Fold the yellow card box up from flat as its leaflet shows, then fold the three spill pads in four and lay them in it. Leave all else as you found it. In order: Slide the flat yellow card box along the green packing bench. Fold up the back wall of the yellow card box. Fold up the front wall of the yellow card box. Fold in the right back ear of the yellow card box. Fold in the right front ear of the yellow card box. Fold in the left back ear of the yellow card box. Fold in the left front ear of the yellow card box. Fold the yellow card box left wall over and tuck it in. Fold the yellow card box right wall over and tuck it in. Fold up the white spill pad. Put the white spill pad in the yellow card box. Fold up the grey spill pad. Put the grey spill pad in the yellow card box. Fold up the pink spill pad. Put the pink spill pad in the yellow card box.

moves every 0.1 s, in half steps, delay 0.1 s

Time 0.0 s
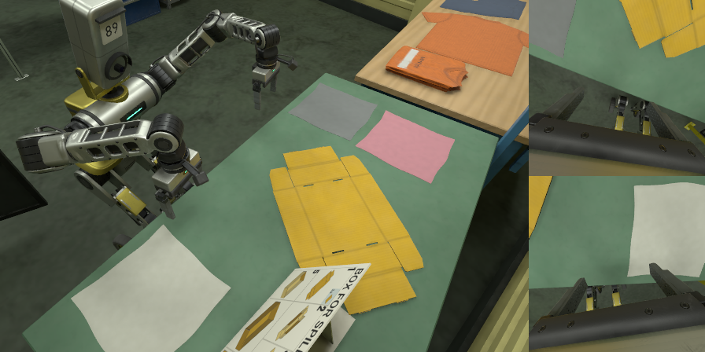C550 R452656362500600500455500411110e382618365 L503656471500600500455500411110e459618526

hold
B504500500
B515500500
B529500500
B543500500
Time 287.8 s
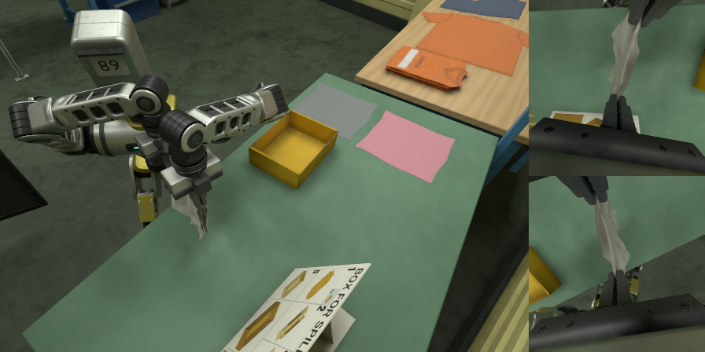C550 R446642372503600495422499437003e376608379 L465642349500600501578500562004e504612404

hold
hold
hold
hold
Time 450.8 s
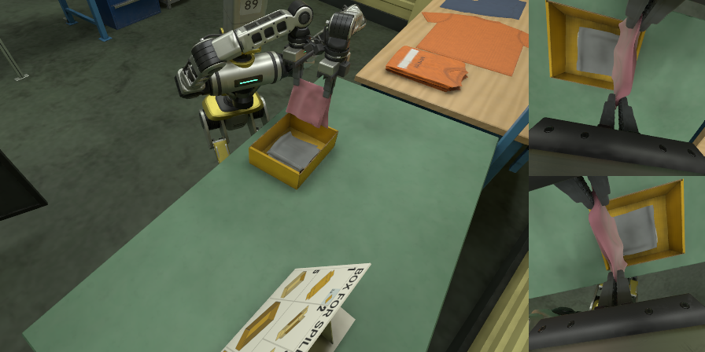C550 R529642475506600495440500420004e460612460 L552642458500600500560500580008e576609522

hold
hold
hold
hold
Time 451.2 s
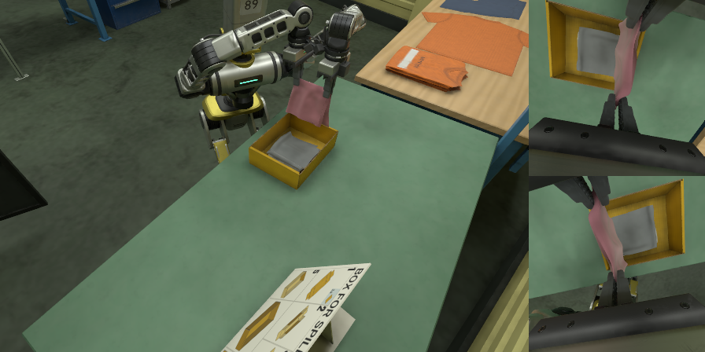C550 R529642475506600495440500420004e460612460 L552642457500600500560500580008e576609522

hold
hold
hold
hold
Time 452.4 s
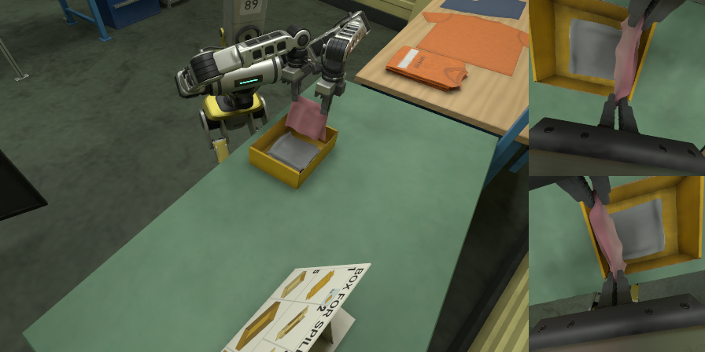C550 R529659474507600495440500420004e459617454 L553659456500600500560500580008e581614522

R489530488 L489532488503500497500
R489530483503500497500e479510480 L489532483
R485534478 L485534478503500499500
R481536474503500499500 L481536474503500497500
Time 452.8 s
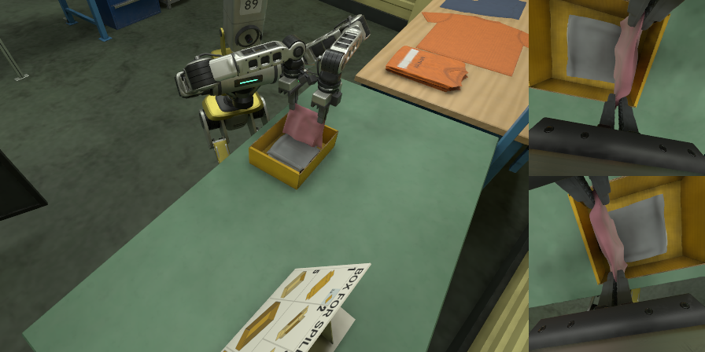C550 R527666471509600497440503420004e456620449 L551666453502600502560498580008e581616518

R476540470505500498500 L476540470503500497500
R476542466 L475542468503500499500
R473546463503500499500 L473544463503500499500e472510458
R473546463503500499500 L473546463503500497500
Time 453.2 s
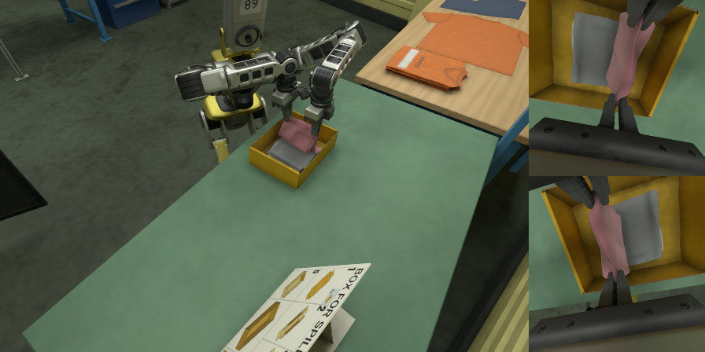C550 R522674464510599499440506420004e449625443 L545674447503600505560494580008e577618510

R471546462503500497500 L471548462
R470546460503500497500 L472546460503500499500
R471546462e459526479 L472544460503500499500
R473542463503500499500e463522485 L473542463503500497500
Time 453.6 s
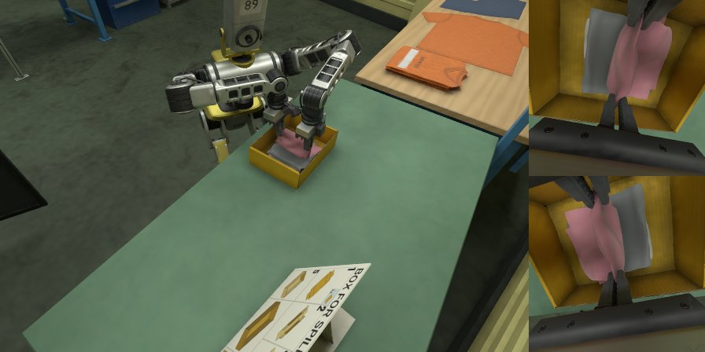C550 R516685456512599501441508420004e441632437 L539684438505600507559491580008e570621500

R475532468503500499500 L475534468
R476522470503500497500 L478524471501500498500
R483518477503500497500 L483518475501500496500
R488516481503500499500 L486516480503500497500
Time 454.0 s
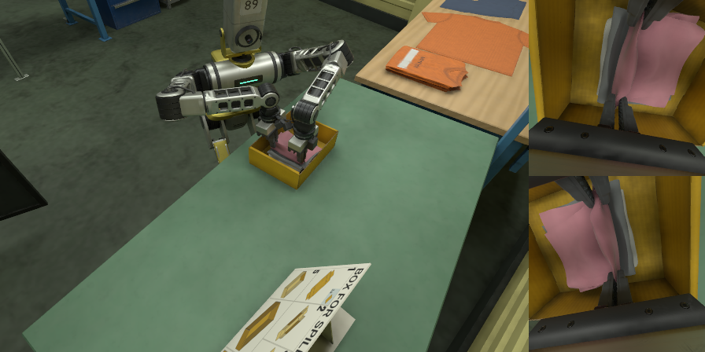C550 R511691449514599504441511420004e433637434 L534691432506599509559489580008e563626492

R492512487503500499500 L491512488
R494506492503500497500 L496506494503500499500
R497502497 L497502497
hold
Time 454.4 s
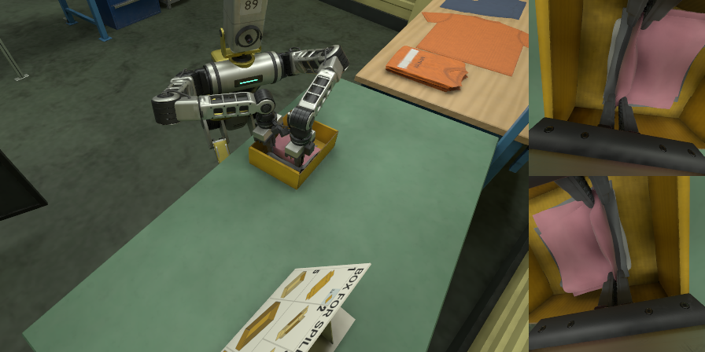C550 R509693447515599506442514420004e429639433 L533693429508599511559487580008e559628488

hold
hold
hold
R499498497500500500512 L499498497500500500512
R496496494500500500520 L498496495500500500519
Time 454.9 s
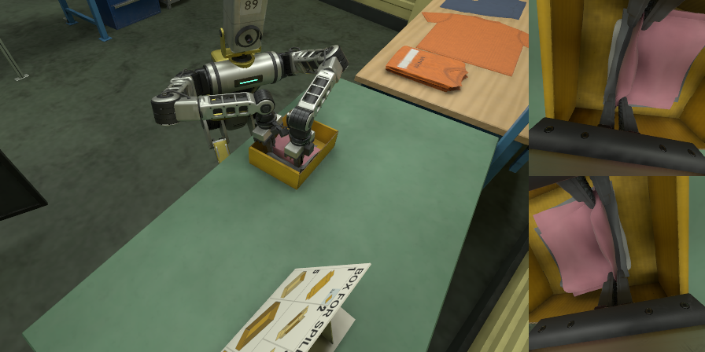C550 R509693447515599506442514420009e429640433 L532693429508599511559486580008e559629488

R493494491 L493494491
R491492488 L489492488500500500521
R488490485499500502500 L488490485
R487486483497500503504 L489486483497500501512
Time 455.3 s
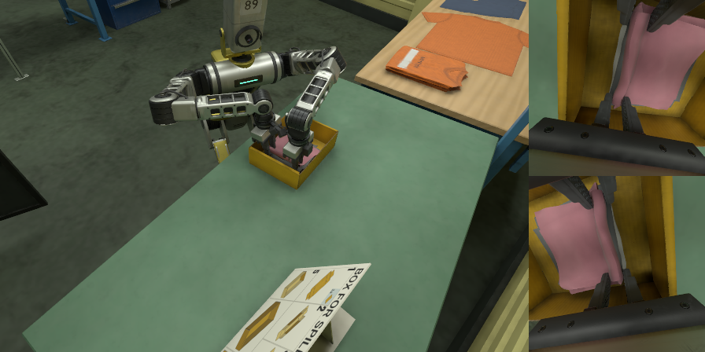C550 R507692444515599506441514420024e428640433 L531692427508599511559487580029e557629487

R489476483494500504500 L489476483494500504500
R491462488492500506504 L491464488494500506500
R496446494492500506500 L496446494492500506500
R498432499494502506508 L499432497492500506510
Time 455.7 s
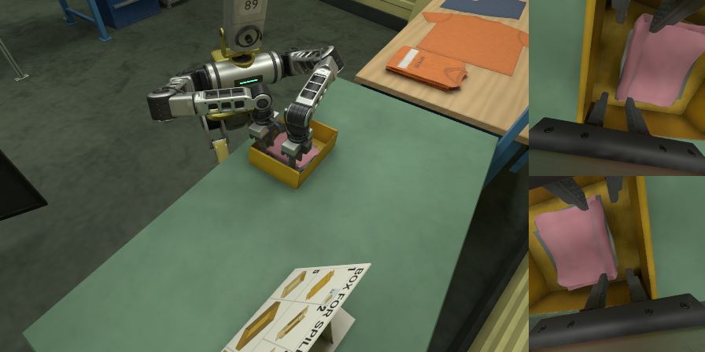C550 R505685441512599501441508420032e427637434 L529686424505600507559491580031e555628486

R503428503494502506500e516456521 L501426503492500506500
R506432506492500506506e520456522 L504432508494502506505
R507444509494500504500e519466517 L507442509494500504500
R507458511497500503500 L507456509495500502500
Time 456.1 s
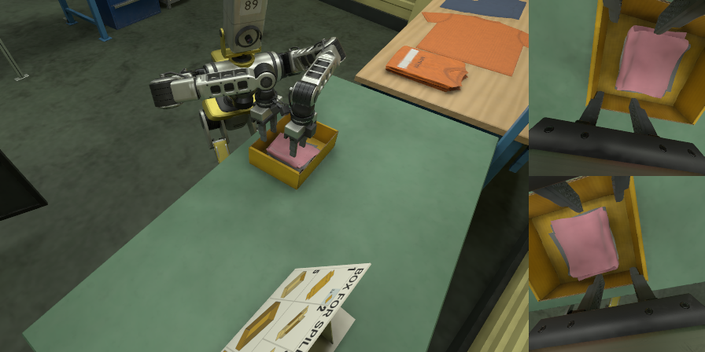C550 R506671442508600496440501420046e430628438 L529671425501600501560498580046e556623490

R504478506 L504478506
R501492503 L503494503
R500500500
hold
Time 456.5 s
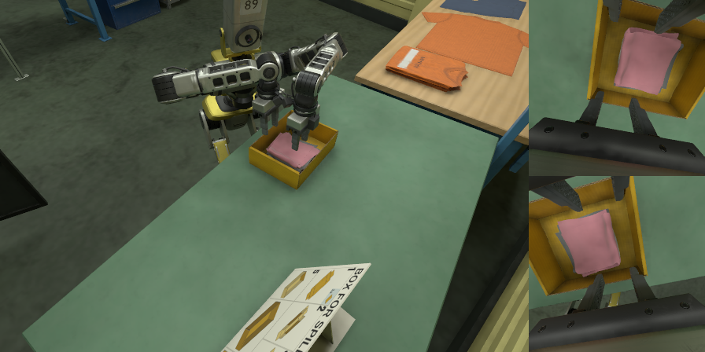C550 R507666443507600495440500420046e432625440 L530666426500600500560500580046e557620492

R498498499498500499505 L502498501500500500505
R487490493 L510490508
R476478489500500500507 L522478516500500500506
R467470486 L530470523
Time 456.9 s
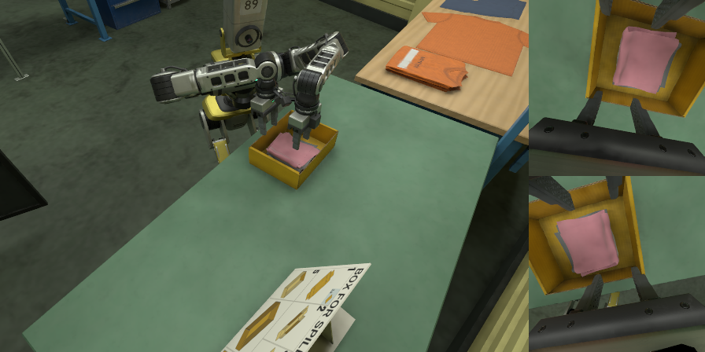C550 R505665443507600494440500420057e431625440 L532665427500600500560500580057e558620493

R459466483500500500507 L537466528500500500508
R454464481 L542464532
R450464480500500500508 L543464534500500500507
R449466478e459494509 L545466535
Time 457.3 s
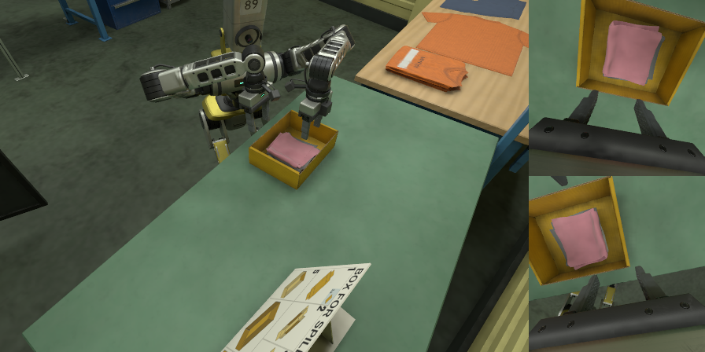C550 R496658439507600495440500420072e424624440 L540658433500600499560500580072e563617499

R447468477499500502507 L547468536502500501508
R446472479 L547472536e525488537
R448476479500500500507 L545476535500500500506e523488536
R452480481 L542480532
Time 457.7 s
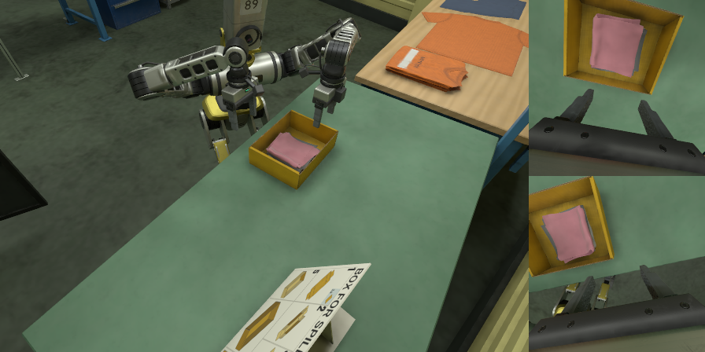C550 R485651434507600494440500420086e415624442 L550651441500600500560500580086e570614507

R457484483500500500504 L541486529500500500504
R463490485 L536490525
R470496487 L527494520
R482498491 L515498512
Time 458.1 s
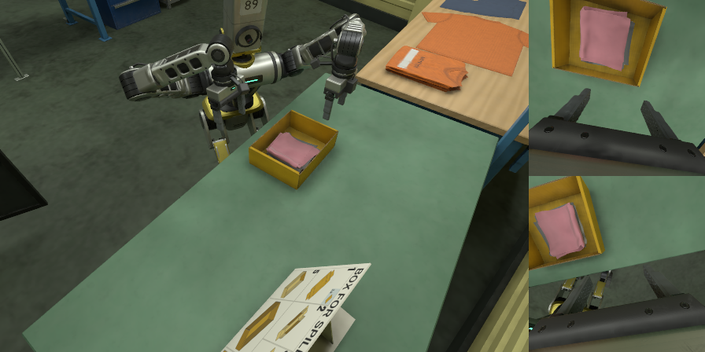C550 R476648431507600495440500420090e408625443 L558648447500600500560501580090e575613514

hold
hold
hold
hold
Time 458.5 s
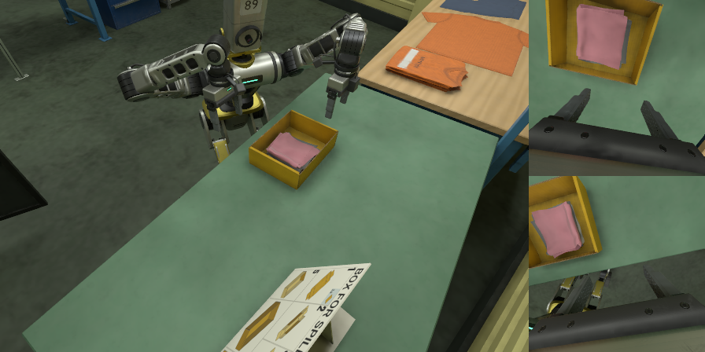C550 R474648430507600494440500420090e407626443 L559648448500600500560500580090e576614515

hold
hold
hold
hold
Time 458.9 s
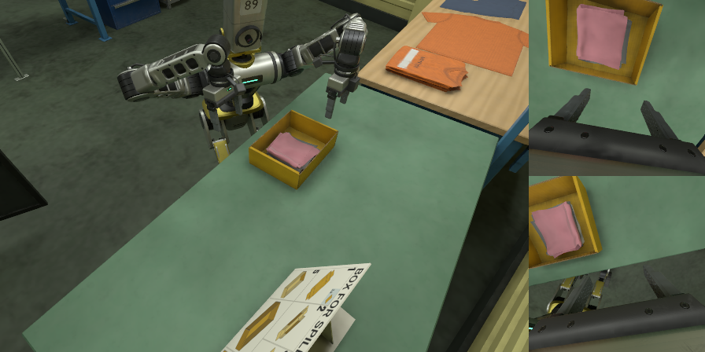C550 R474648430507600494440500420090e407626443 L559648448500600500560500580090e576614515

hold
hold
hold
hold
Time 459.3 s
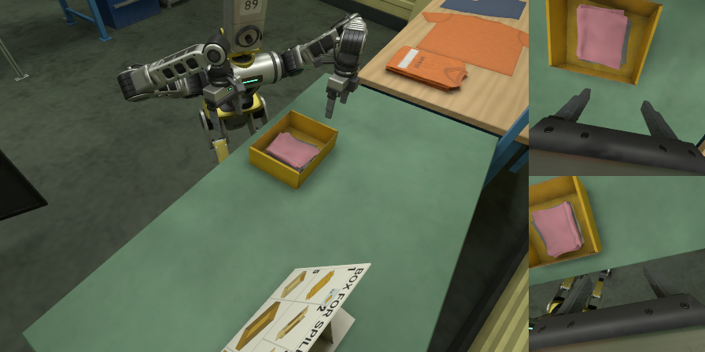C550 R474648430507600494440500420090e407626443 L559648448500600500560500580090e576614515

done
